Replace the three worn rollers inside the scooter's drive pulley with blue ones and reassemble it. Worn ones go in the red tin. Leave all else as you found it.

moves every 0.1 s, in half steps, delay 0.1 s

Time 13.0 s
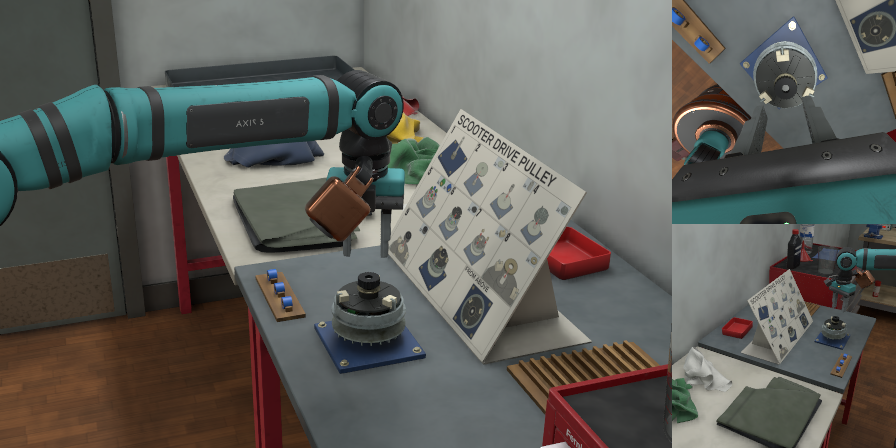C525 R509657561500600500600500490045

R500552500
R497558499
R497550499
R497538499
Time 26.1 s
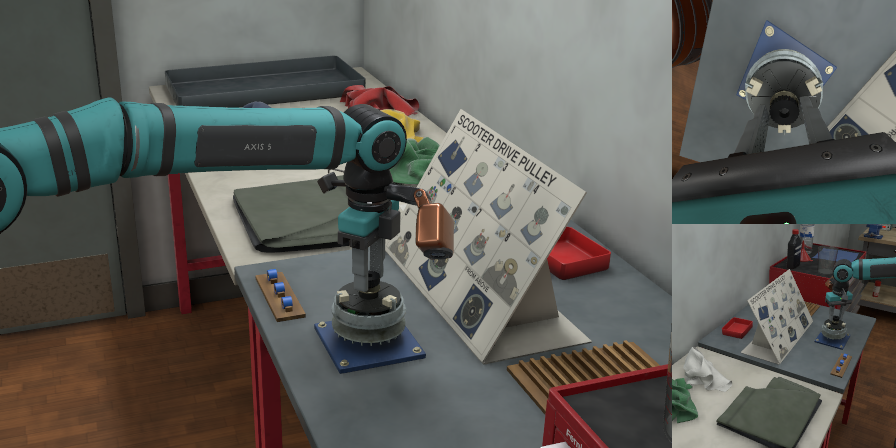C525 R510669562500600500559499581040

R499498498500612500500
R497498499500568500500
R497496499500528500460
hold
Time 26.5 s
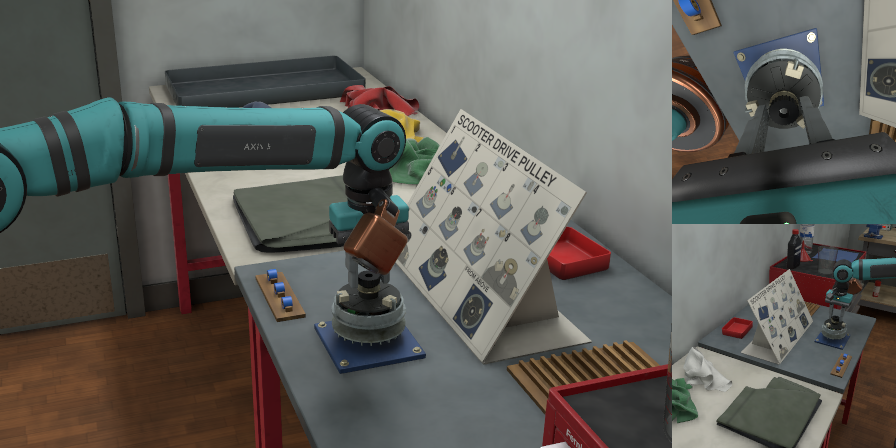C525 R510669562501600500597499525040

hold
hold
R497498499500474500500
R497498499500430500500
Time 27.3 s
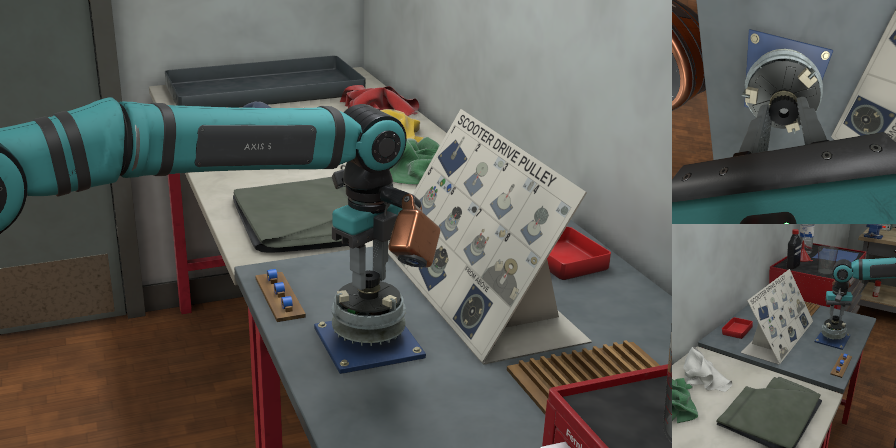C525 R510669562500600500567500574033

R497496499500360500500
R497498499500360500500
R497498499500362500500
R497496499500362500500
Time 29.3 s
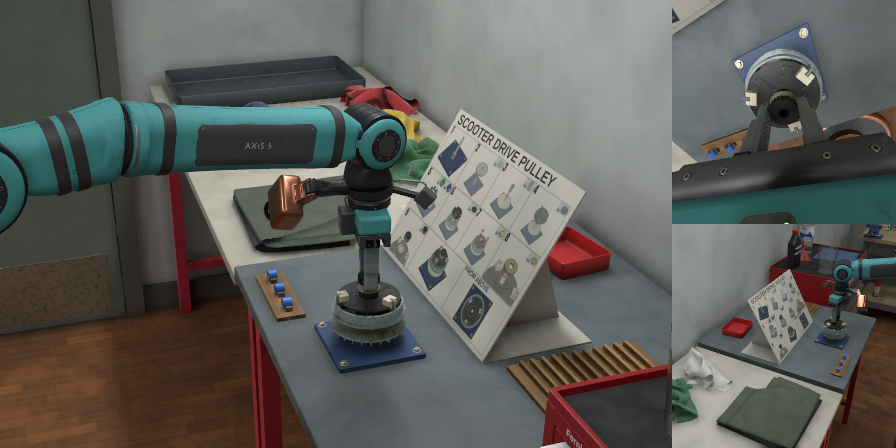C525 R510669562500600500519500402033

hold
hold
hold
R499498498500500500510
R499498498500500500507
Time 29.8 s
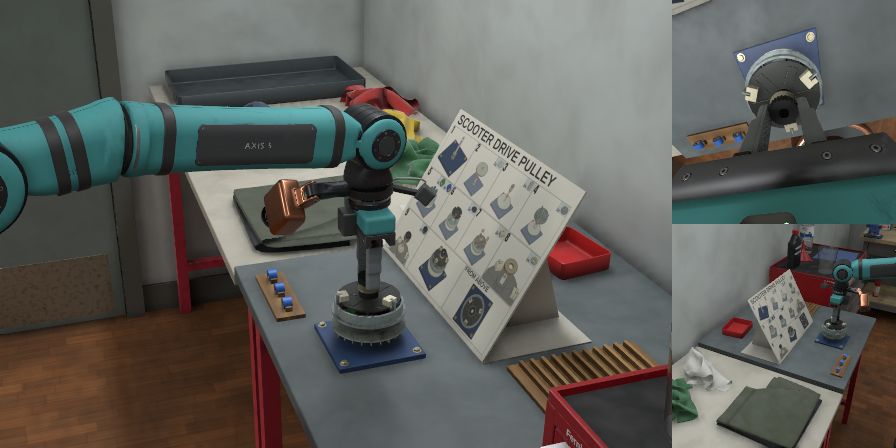C525 R510669562500600500527500404033

hold
hold
R498496501500522500500
R498496501500564500500
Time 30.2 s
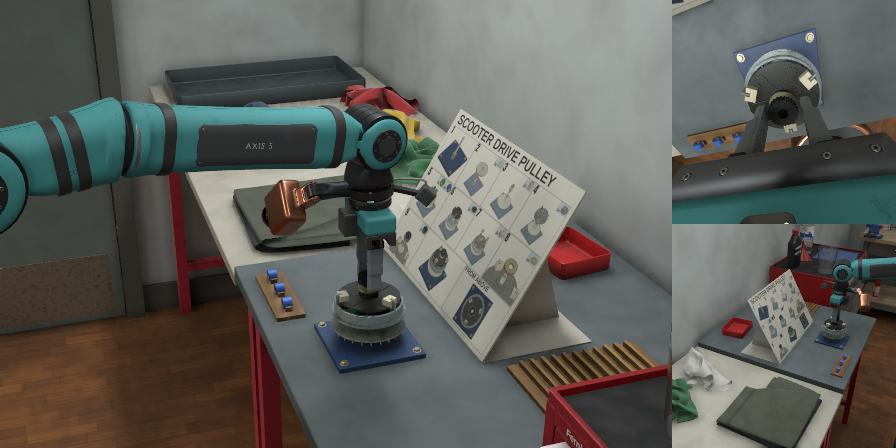C525 R510669562500600500527500404040

R498498501500606500500
R497498499500630500500
R497498499500636500500
R497498499502638499500
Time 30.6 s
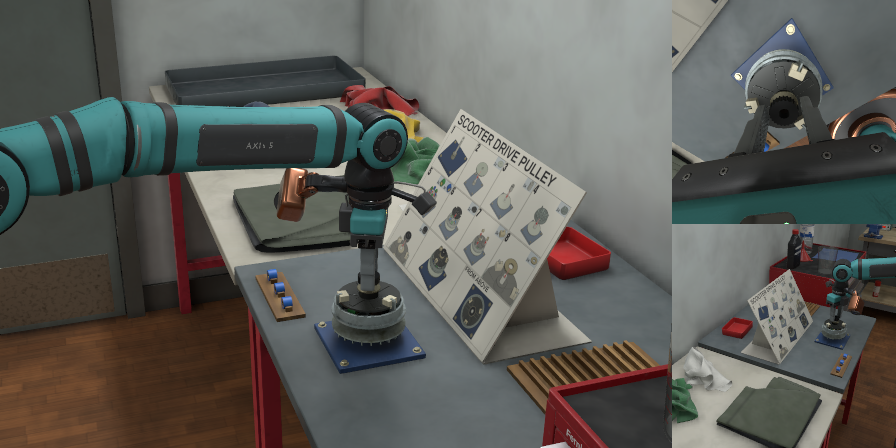C525 R510669562499600500477499403040

R497498499501638497500
R497498499499638498500
R497496499500636500500
R498496501500636500500
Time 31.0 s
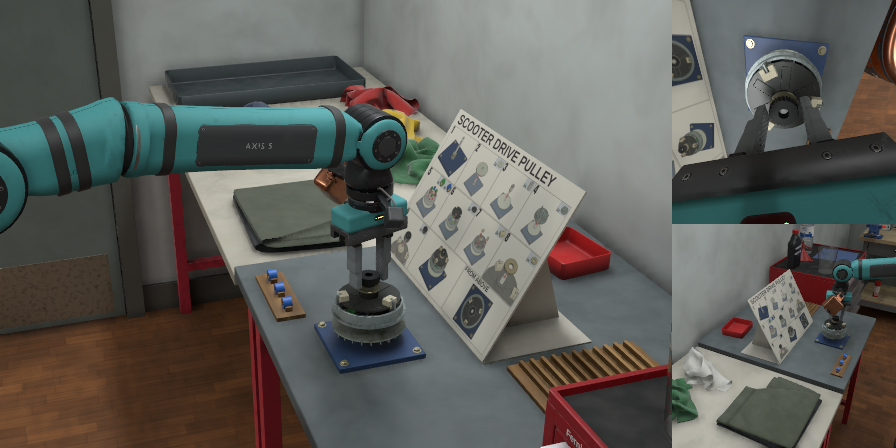C525 R510669562500600500413500451040

R497498499501636497500
R497498499499638498500
R497498499499638498500
R500496500500638500500
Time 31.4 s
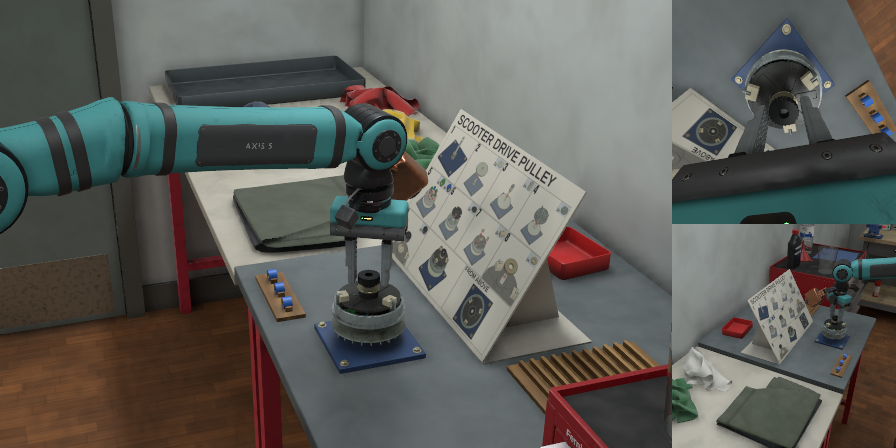C525 R510669562500600500405500530040

R500498500499636498500
R497498499499636498500
R497498499499636498500
R497496499500638500500
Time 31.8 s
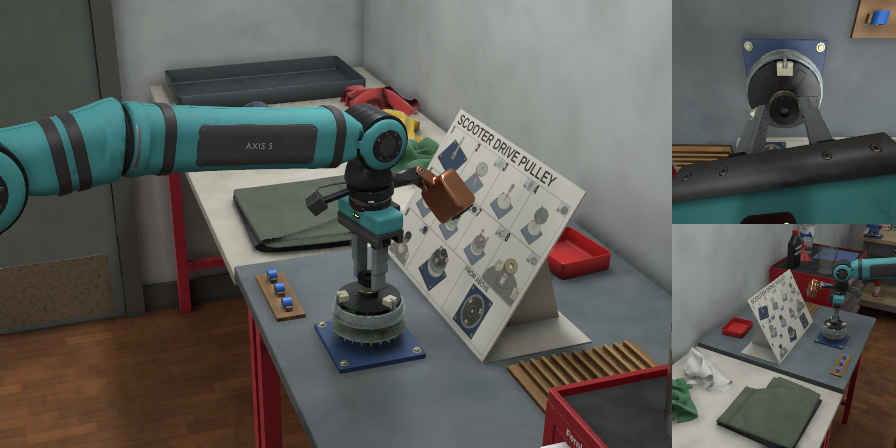C525 R510669562500600500457500590040

R498496501500638500500
R498498501500638500500
R498498501499636498500
R499498498499636498500
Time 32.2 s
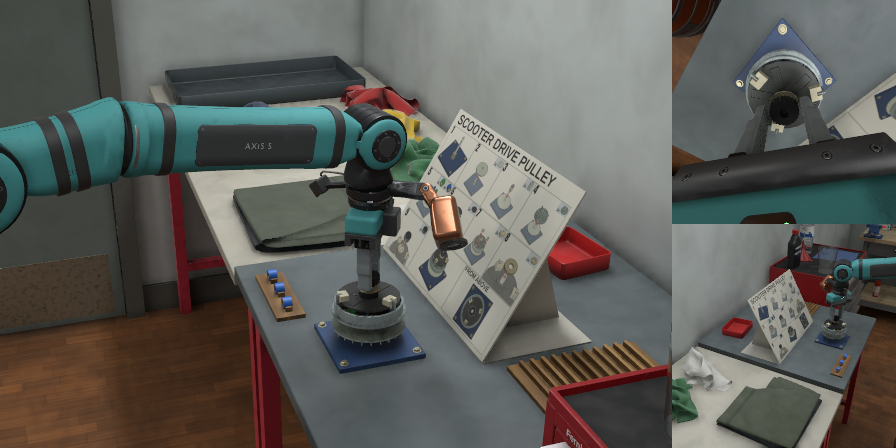C525 R510669562500600500538500593040

R499496498498636501500
R497496499500620500500
R497498499500578500500
R497498499500536500460
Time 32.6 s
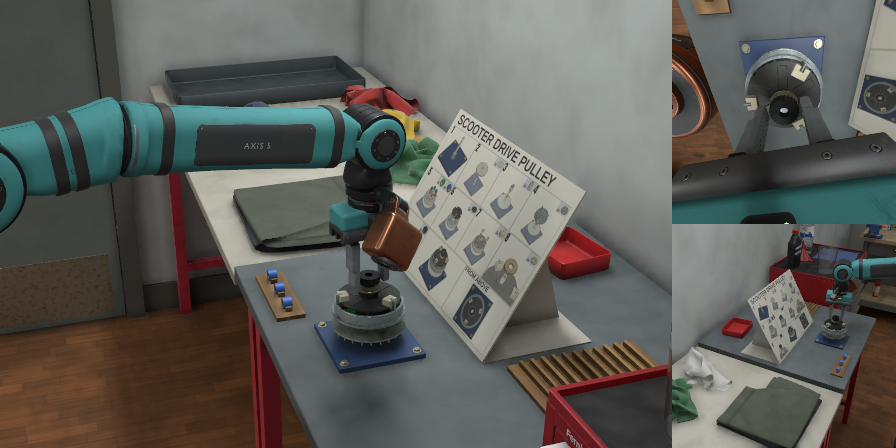C525 R510669562500600500593500537040

hold
hold
hold
R497498499501482502500
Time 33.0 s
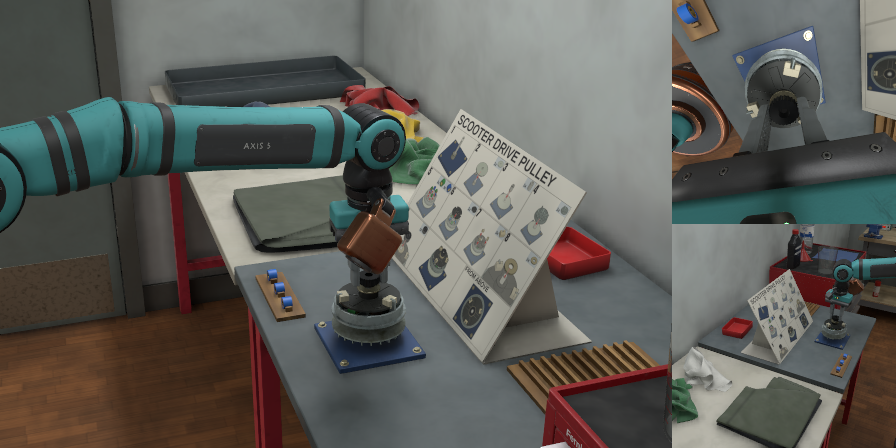C525 R510669562501600500598499522033

R497498499500440500500
R497498499500398500500
R497498499498372501500
R497498499498364501500
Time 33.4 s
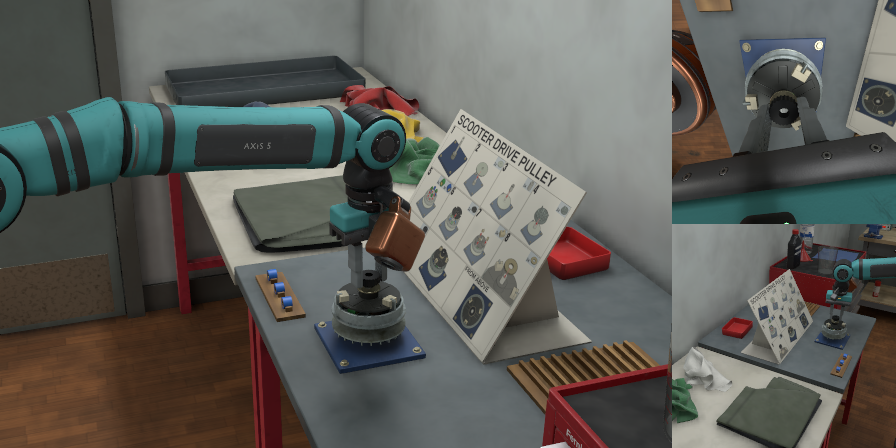C525 R510669562500600500582499557033

R497498499498362501500
R497498499500362500500
R497498499500362500500
R497496499500362500500
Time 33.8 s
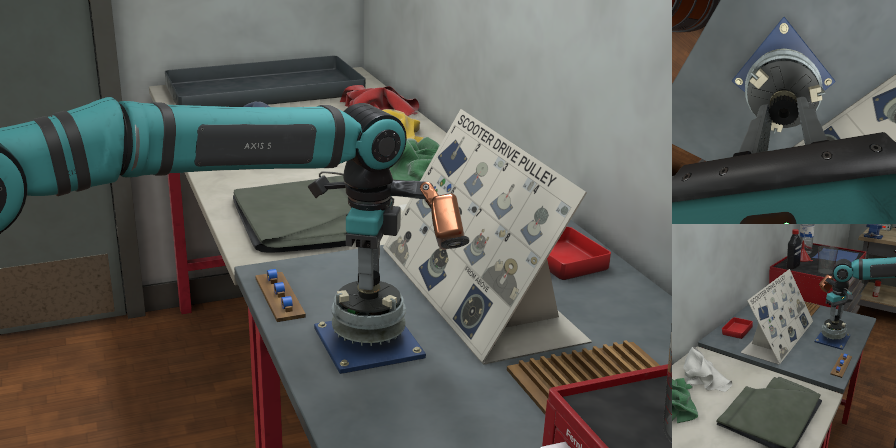C525 R510669562500600500515500599033

R497496499500362500500
R497496499500362500500
R497496499500362500500
R497498499500362500500
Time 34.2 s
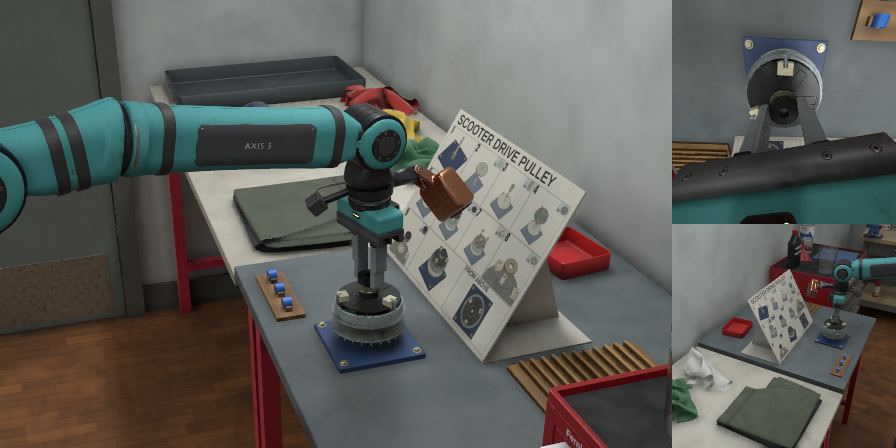C525 R510669562500600500437500578033

R497498499500364500500
R497498499500364500500
R497498499500364500500
R497498499500362500500
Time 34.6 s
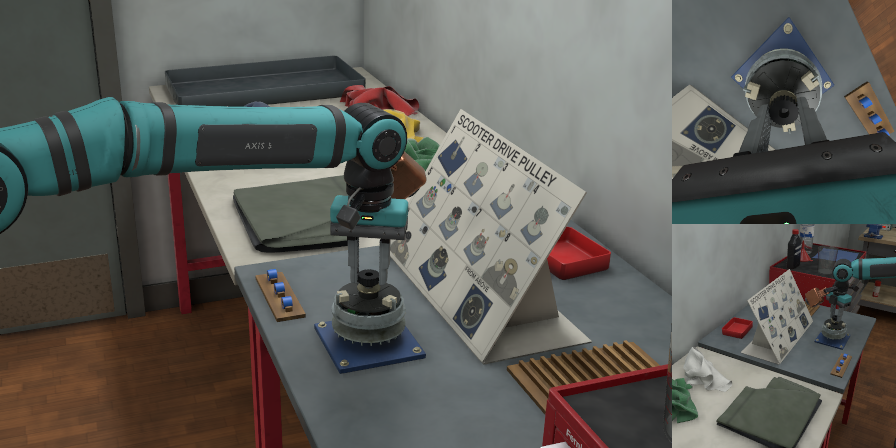C525 R510669562500600500400500507033

R497498499500362500500
R497496499500362500500
R499496498500362500500
R499496498500362500500
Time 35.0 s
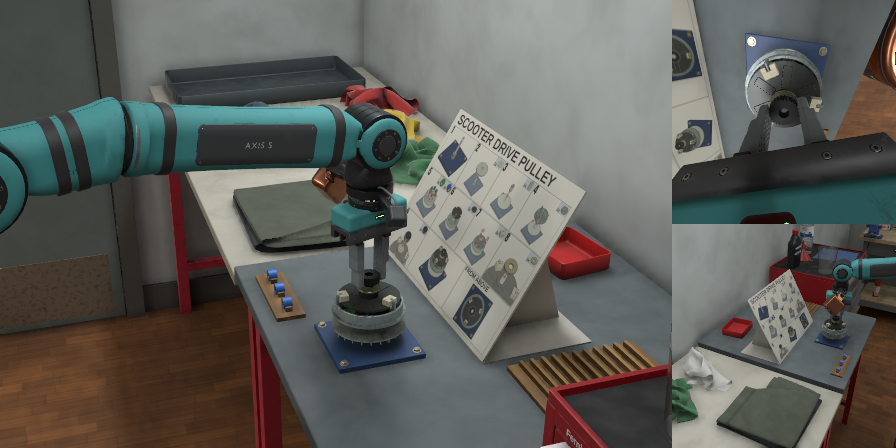C525 R510669562500600500427500432033

R499496498500364500500
R499498498500364500500
R499496498500376500500
R497494499500416500500
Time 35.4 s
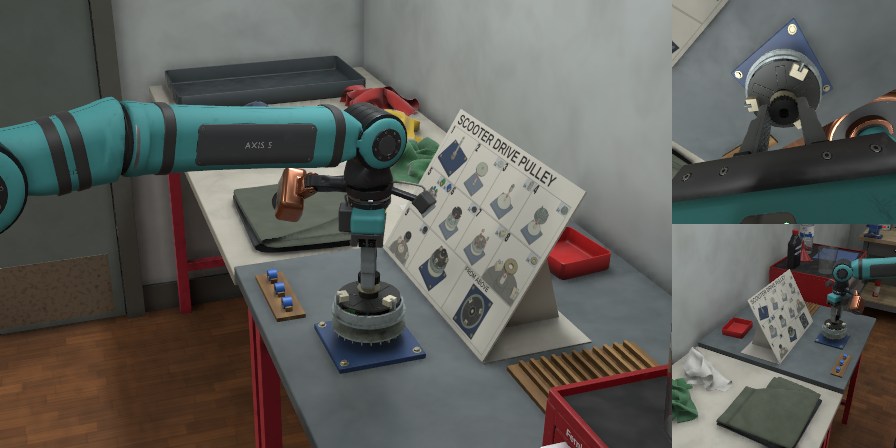C525 R510669562500600500500500400033

R497492499
hold
hold
hold
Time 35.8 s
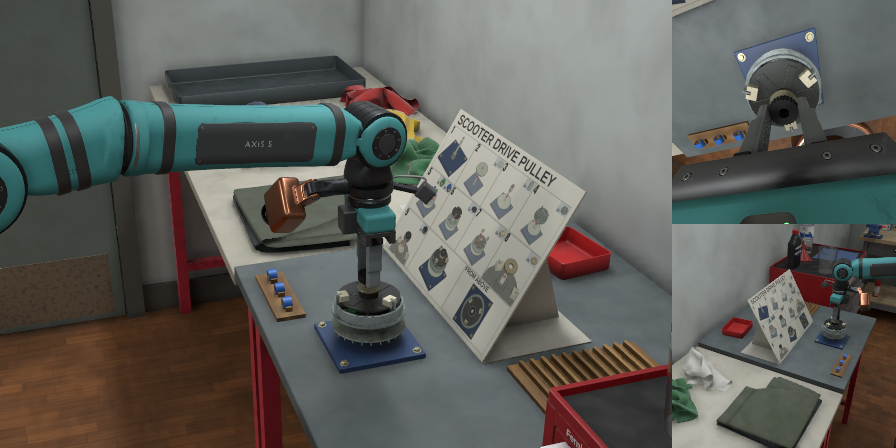C525 R510668562500600500526500404033

R498476501
R495460504500502500500
R487460521500506500500
R475480543502514499500
R459510573500522500500
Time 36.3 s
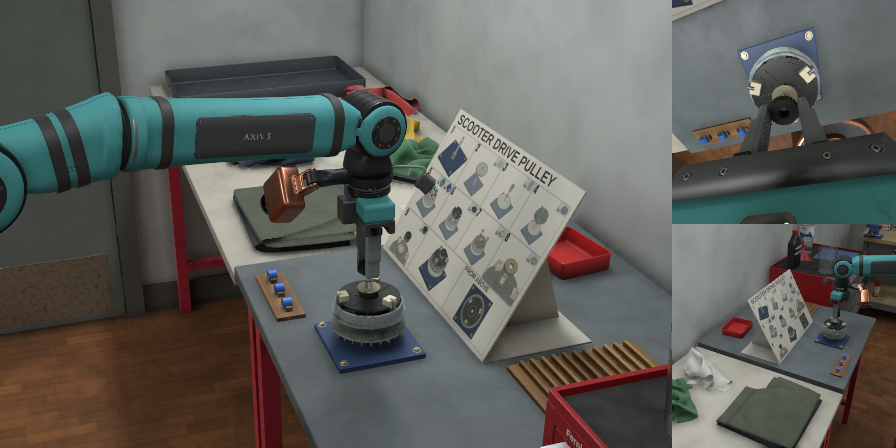C525 R510663563500600500525500403033

R446534594500530500500
R441558607500536500500
R443576606502540499500
R452596592502538499500
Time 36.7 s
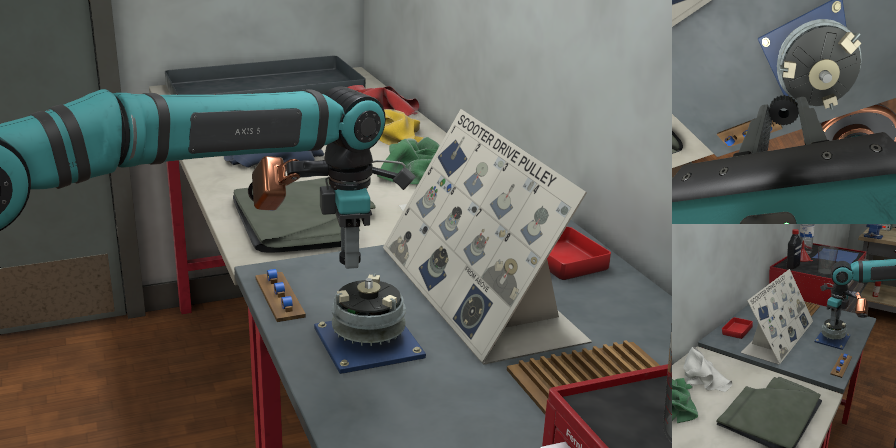C525 R502668577500600499509499400033

R462608575503532501500
R474606548503522501500
R487592525503514501500
R495566509
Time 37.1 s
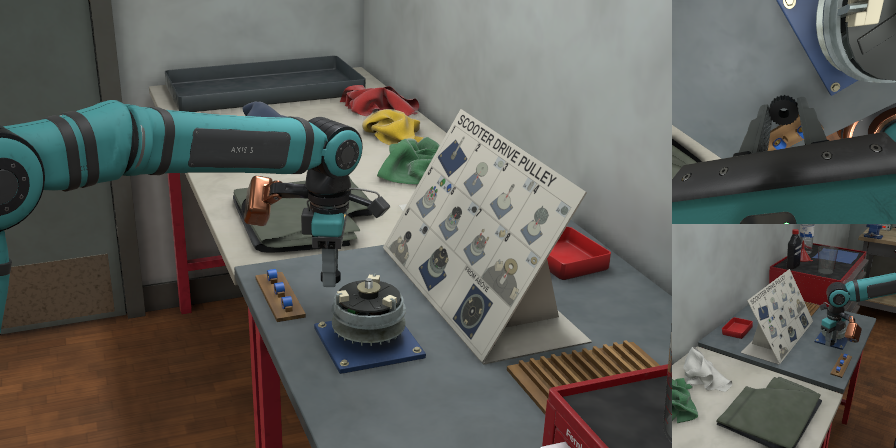C525 R495686591500600500489499401033

R498540501
R499520498
hold
hold
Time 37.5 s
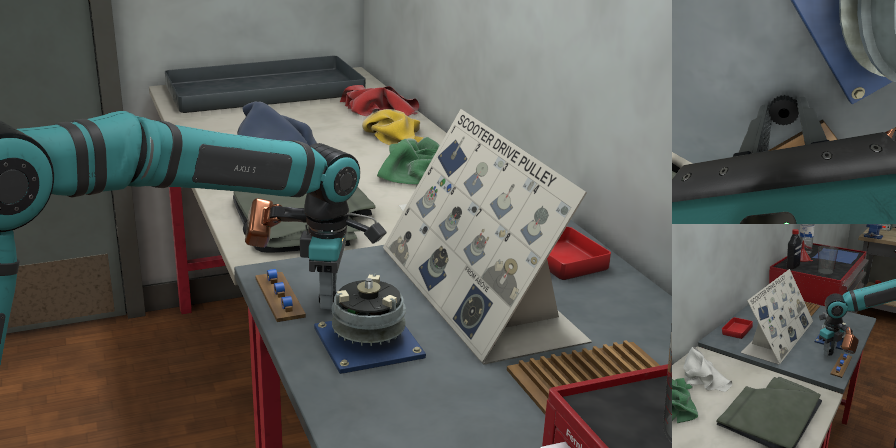C525 R494695593499600500486500401033

hold
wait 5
R499498498500500500510
hold
hold
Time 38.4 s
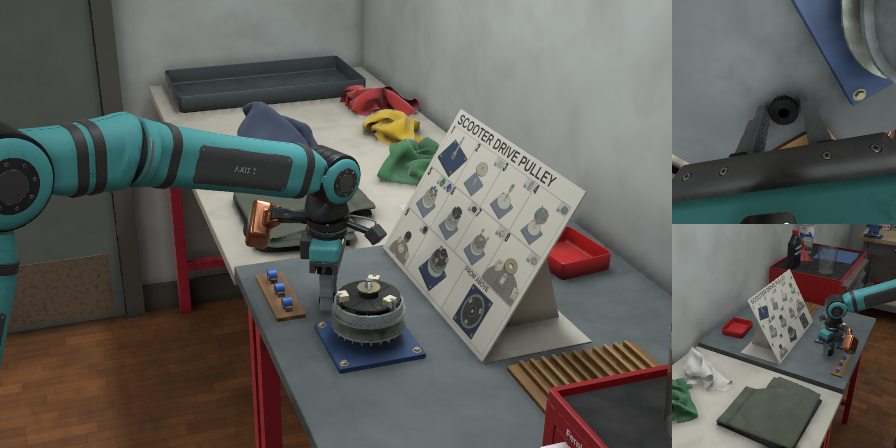C525 R494696593499600500487500401043

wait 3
R499472498
R498446496
R504412488499504498500
R509394475499510498503
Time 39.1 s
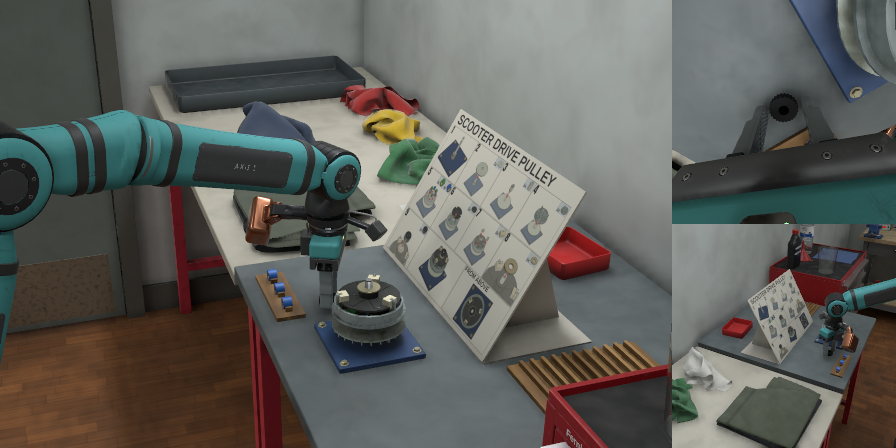C525 R494692593499600500487500401043

R523388447500522500500
R538392419500534500500
R554404395500540500500
R558418385500542500500
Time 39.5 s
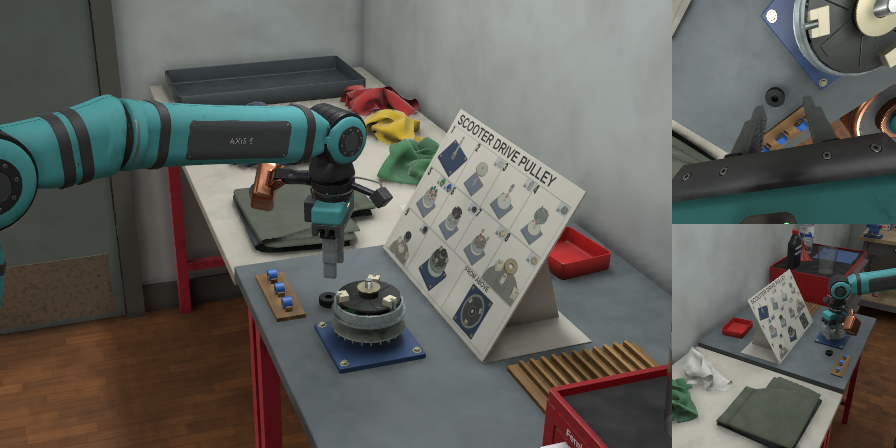C525 R498674585500600500476500403046

R556438390500538500500
R549458406500532500500
R533486434499522498500
R519510462
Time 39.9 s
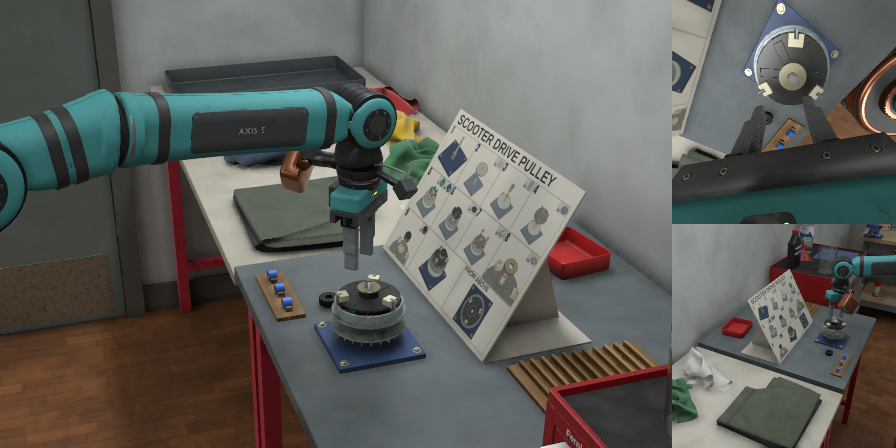C525 R508663567499600501454500411046

R506516482497506499500
hold
hold
hold
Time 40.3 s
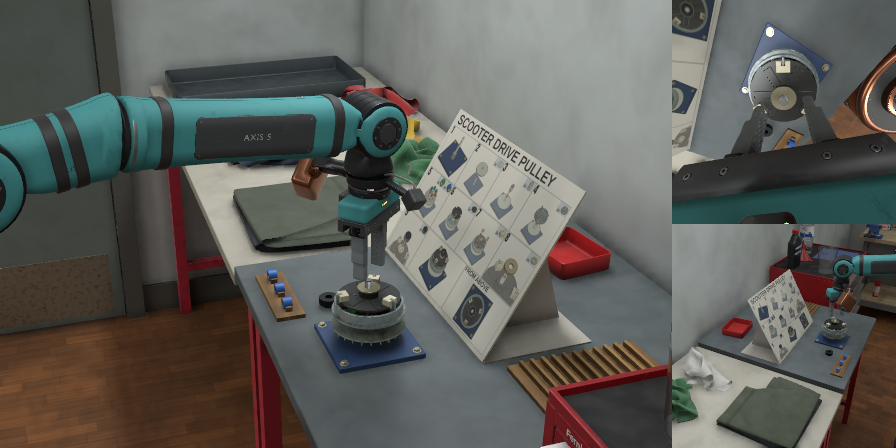C525 R510664562500600500449500414046

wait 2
R498516501
R498532501
R498540501
R500532500
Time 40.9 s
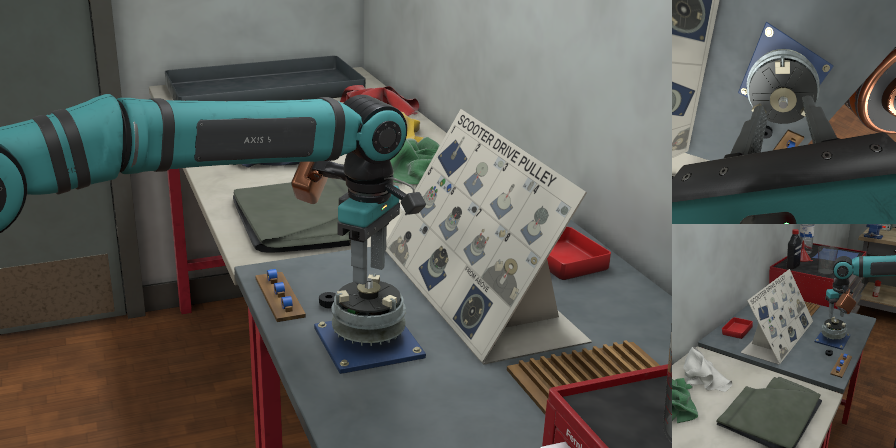C525 R510667562500600500449500414046

R497518499
hold
R497500499
hold
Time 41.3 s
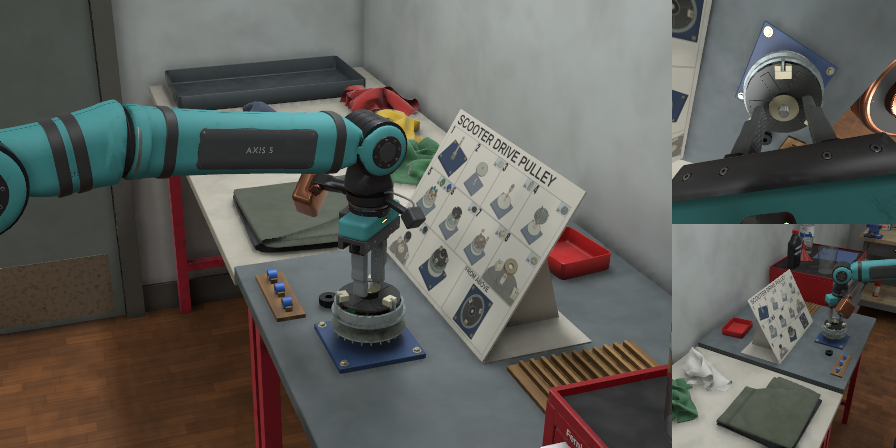C525 R510671562500600500449500414046

R500498500500500500460
R500498500500500500460
R497496499500500500462
R497498499
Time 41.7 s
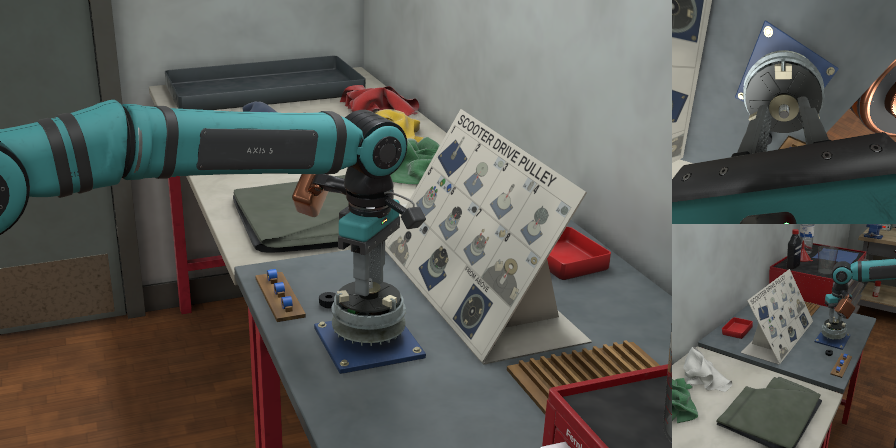C525 R511672562500600500449500414035

hold
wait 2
R498474501
R499452503
R500444515500502500500
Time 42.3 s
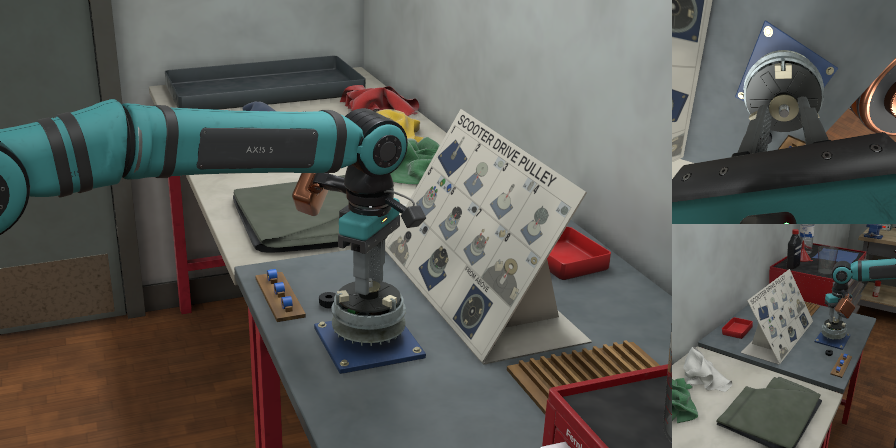C525 R510670562500600500449499414034

R501458534500506500500
R506490571500510500500
R508520601500516500500
R512552621502520499500
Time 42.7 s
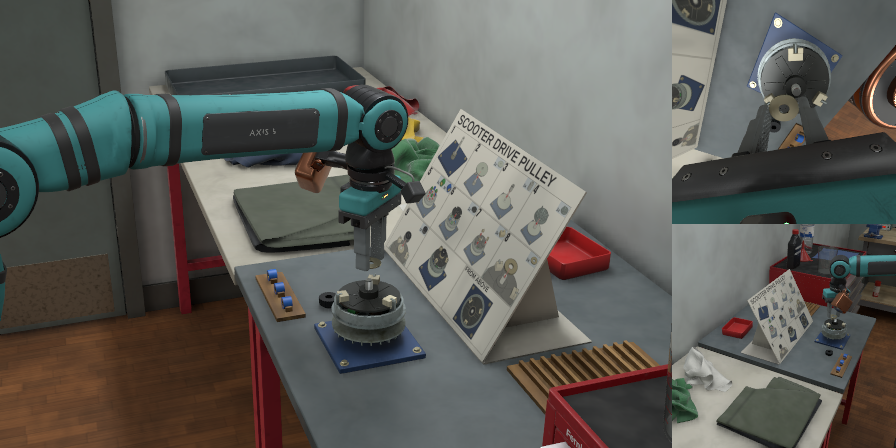C525 R511664570500600500446499416034

R511572625502522499500
R512596612502520499500
R512612590502518499500
R509614557502512499500
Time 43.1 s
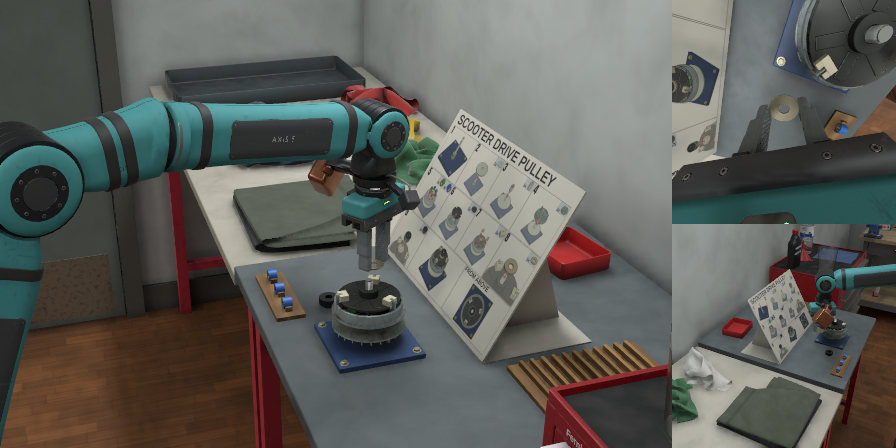C525 R513678590499600499436499423034

R504602531502508499500
R500572511
R501546502
R499522498
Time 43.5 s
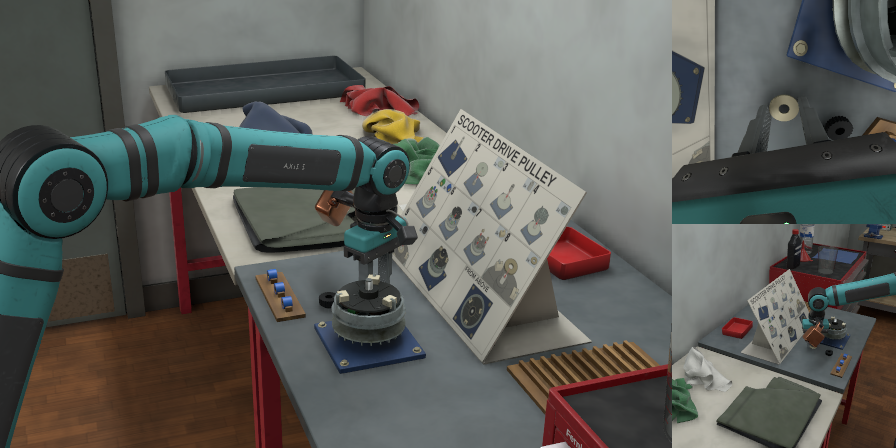C525 R514694596500600500432500427034

hold
hold
hold
R499498498500500500510
hold
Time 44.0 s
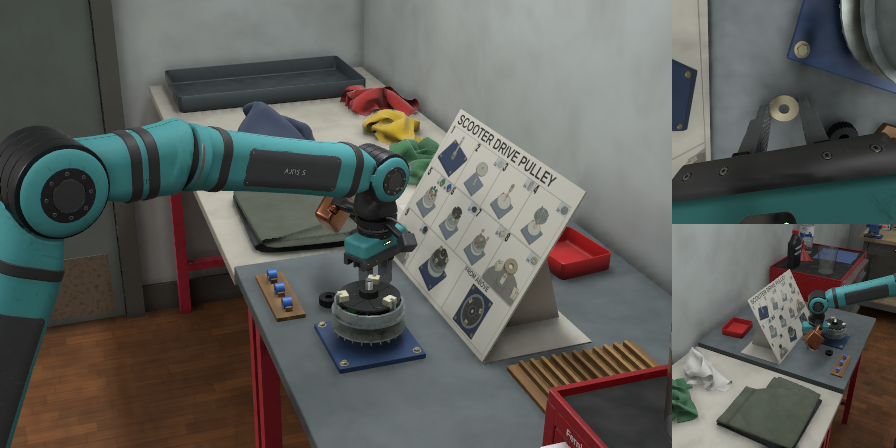C525 R514696596500600500432500427034

hold
hold
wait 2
R499468498
R500438494
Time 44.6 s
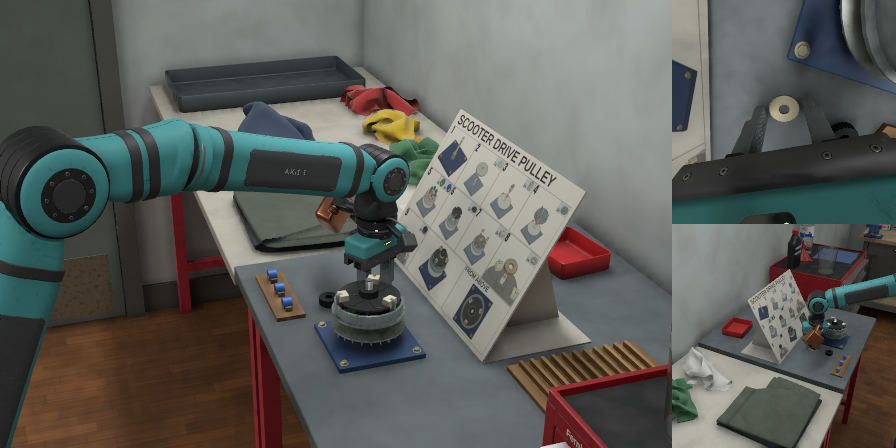C525 R515696596500600500432500427044

R500398480
R502376458500500500482
R504374427
R506388396
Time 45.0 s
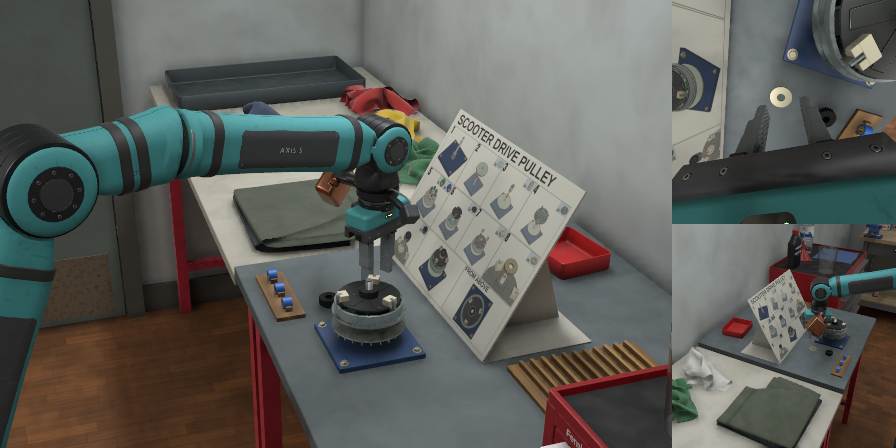C525 R515680592500600500432500427028

R508414369
R509438355
R510460357
R510476372
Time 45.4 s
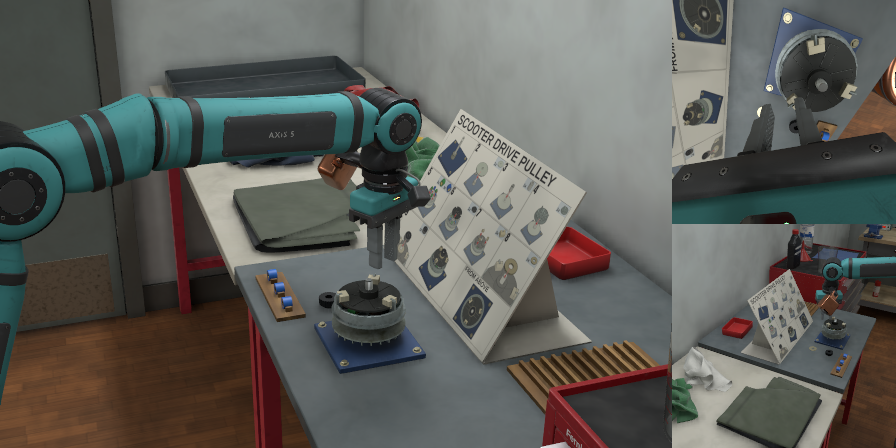C525 R517666570500600501432500427026

R508500410
R504518448
R500522478
hold
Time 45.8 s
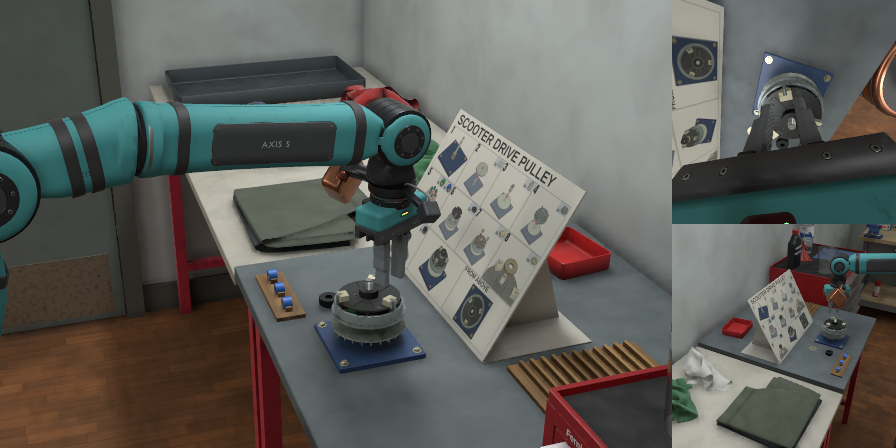C525 R518666555499600501432500427026

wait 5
R498498501
hold
hold
R497516499
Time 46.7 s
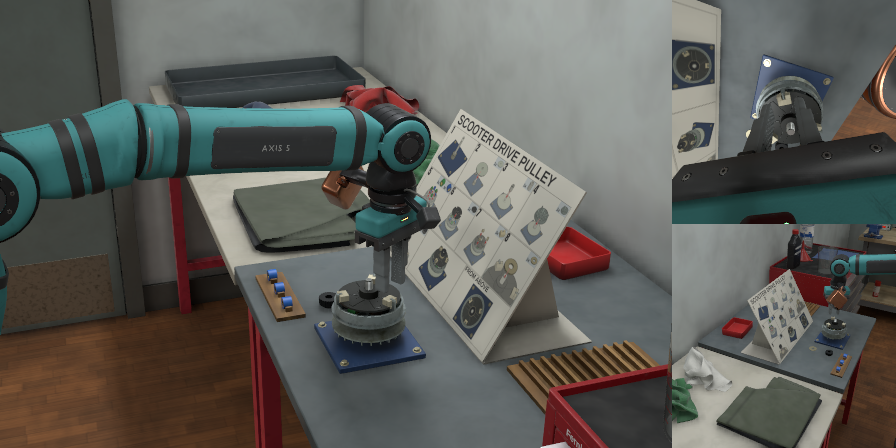C525 R518667555500600500432500427026

R497532499
R497540499
R498532501
R498516501
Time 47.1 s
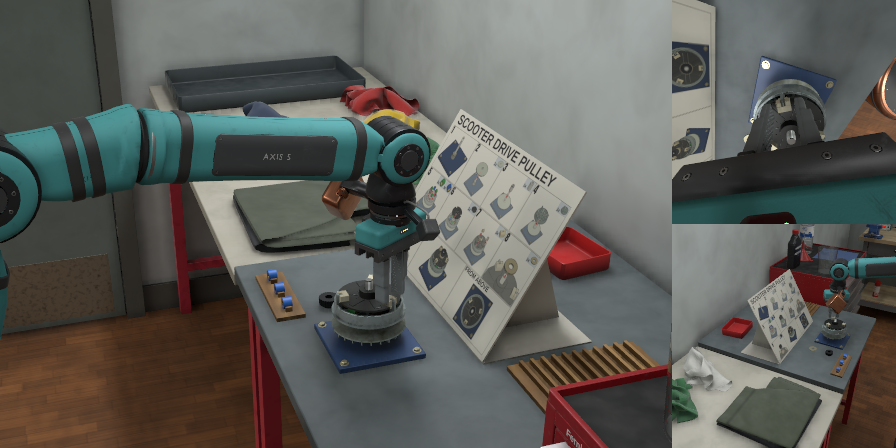C525 R518672555500600500432500427026

hold
R497500499
R497498499500500500474
hold
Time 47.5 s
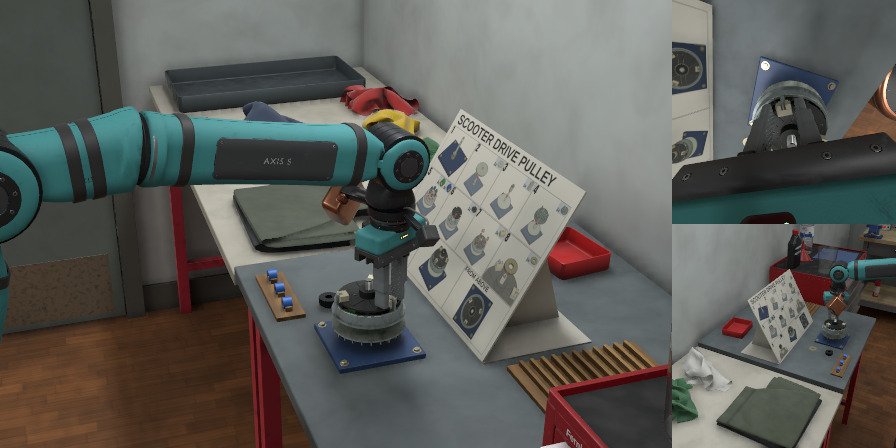C525 R518674555500600500432500427026

hold
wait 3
R498472501
R497450503
R491438519502506499500
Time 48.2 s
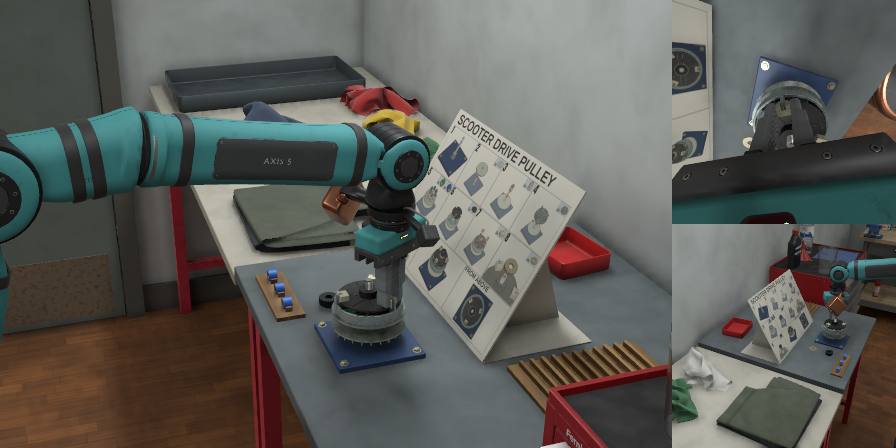C525 R518673555499600500432500427017

R485450543502512499500
R474478582500522500500
R465504614499532498500
R453526637499538498500
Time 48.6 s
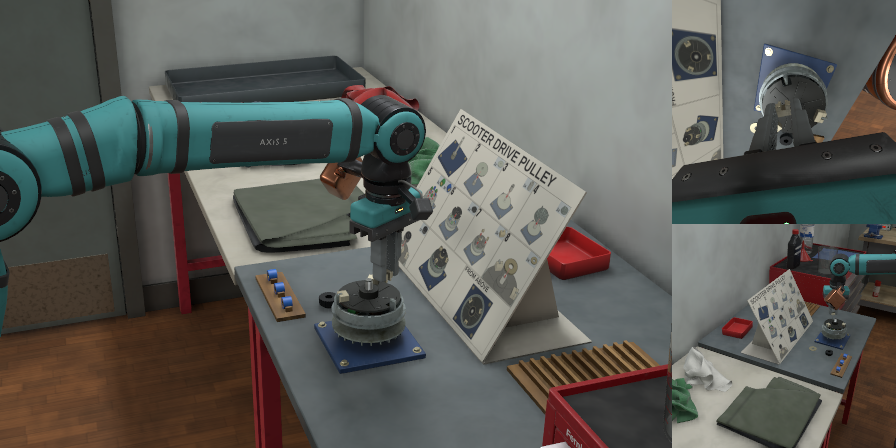C525 R516665561500600501428500431017

R445536642502540499500
R440544642502540499500
R439552638502540499500
R442568626502538499500
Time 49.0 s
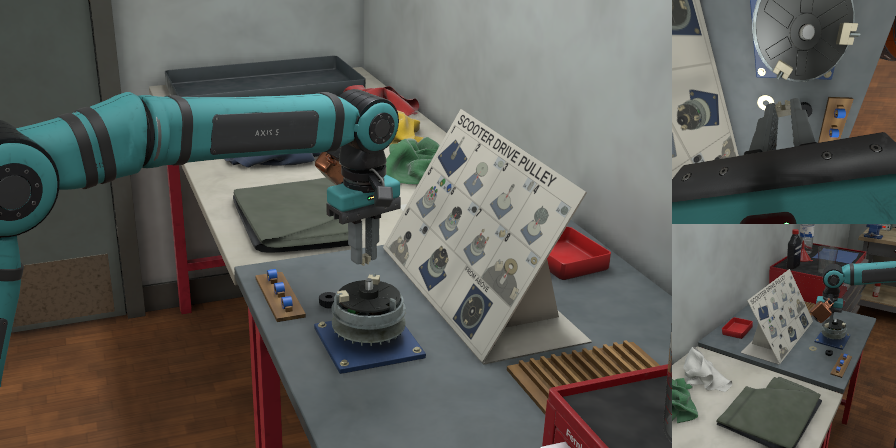C525 R508671585500600500414500450017

R450584610503532501500
R464594574503522501500
R478594542501514502500
R489574515
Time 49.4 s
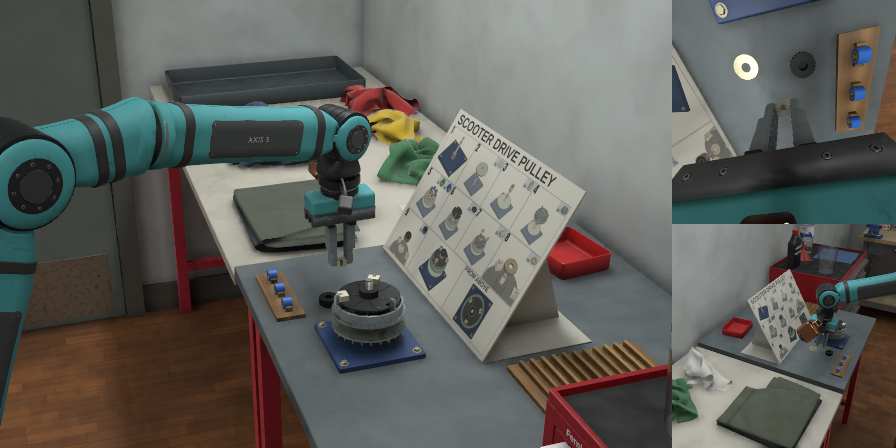C525 R499684605500600500405500468017

R497548503
R500524500
hold
hold
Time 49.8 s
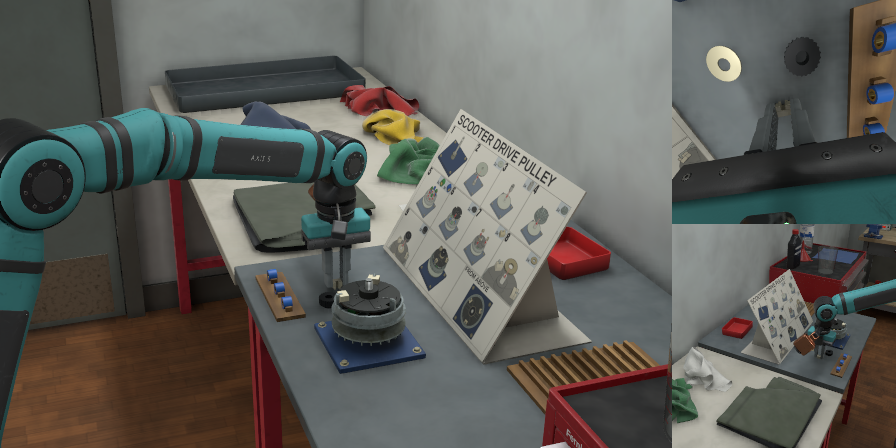C525 R498695607500600500404500471017

hold
hold
hold
R498498496
R500498496
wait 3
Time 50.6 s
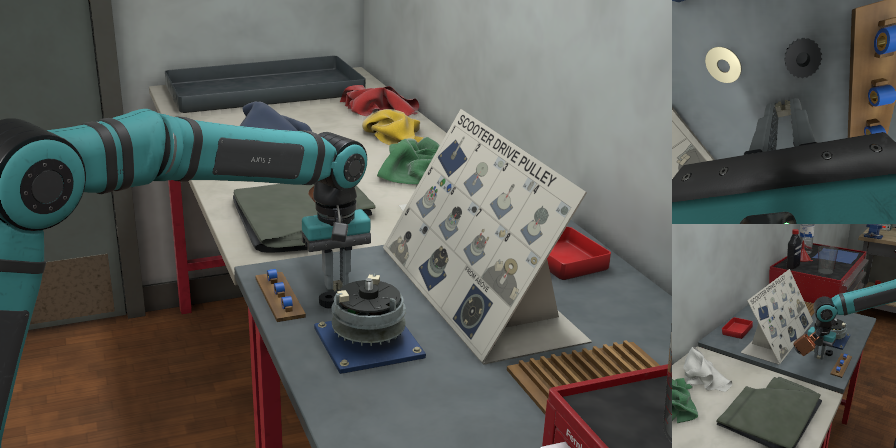C525 R498695607500600500404500471017

R499498498500500500510
R499498498500500500509
hold
hold
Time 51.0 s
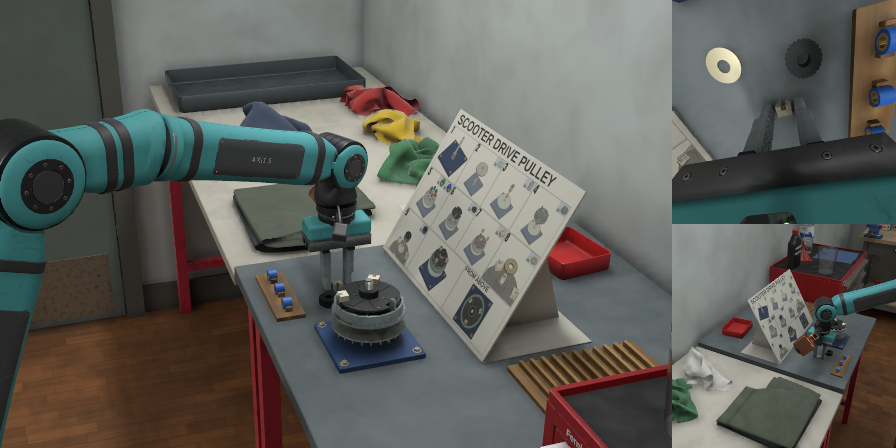C525 R498695607500600500404500471026

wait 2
R499472498
R500444496
R506414482501506497500
R514400462501516497500
R528404428500530500500
